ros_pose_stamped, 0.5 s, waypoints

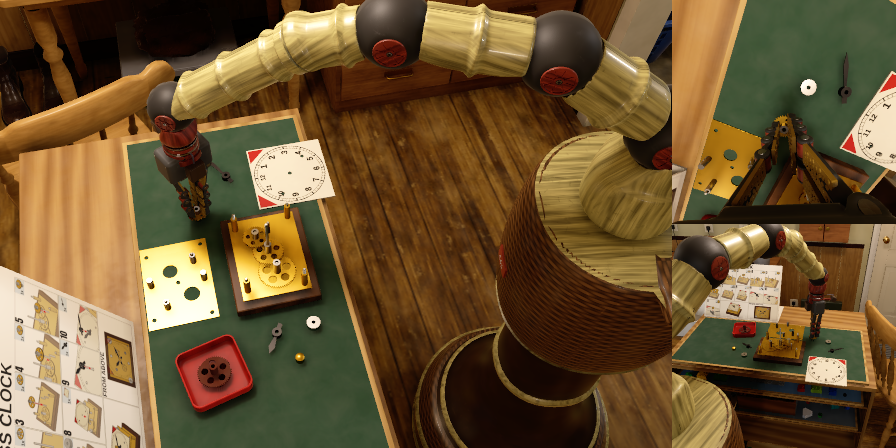R 800 -124 59, 0 1 -100, -76 -65 0, 12. Base. Camera 556 718 1220, -3 -57 -82, -100 1 3
pose: {position: {x: 0.7997, y: -0.1245, z: 0.0588}, orientation: {x: -0.908, y: 0.419, z: 0.003, w: 0.002}}
gripper: {position: 0.0115}
base: {forward: 0.0000, left: 0.0000, turn_left: 0.000}

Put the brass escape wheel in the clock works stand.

pose: {position: {x: 0.7348, y: -0.1019, z: 0.1459}, orientation: {x: -0.804, y: 0.595, z: 0.003, w: 0.004}}
gripper: {position: 0.0003}
base: {forward: 0.0000, left: -0.0001, turn_left: 0.000}
